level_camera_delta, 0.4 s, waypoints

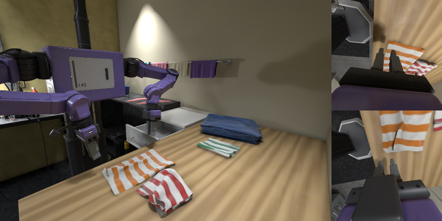R -277 319 523, 18 98 6, 71 -8 -69, 20. L -75 321 737, -3 98 -21, 71 -12 -69, 20. Base. Camera 1230, 0 26 97, 100 -1 0

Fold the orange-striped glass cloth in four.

R498494494502500500500 L505493499501500502500
